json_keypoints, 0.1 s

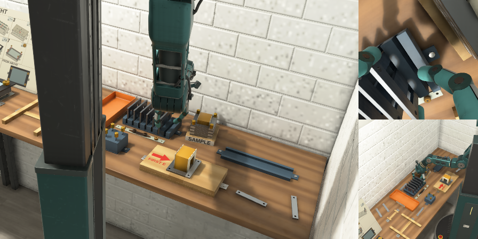R 117 455 53, 0 1 -100, 12 -99 -1, 72, tips 0 -60 153, 7 4 153, -56 32 153. Base. Camera 88 -767 794, 3 85 -52, 100 2 9
{"arm": {"points": [117.7, 454.3, 173.0, 112.1, 500.6, 53.3, 122.7, 409.6, 52.7], "thumb": [0.0, -59.8, 153.5], "index": [7.2, 4.1, 152.5], "middle": [-55.8, 32.2, 152.8]}, "base": [0.0, 0.0, 0.000]}

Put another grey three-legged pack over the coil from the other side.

{"arm": {"points": [118.9, 453.2, 189.4, 114.2, 491.9, 69.6, 122.8, 415.7, 69.2], "thumb": [0.0, -49.1, 154.0], "index": [7.6, 4.0, 153.0], "middle": [-43.7, 25.6, 153.2]}, "base": [0.3, 0.0, 0.000]}
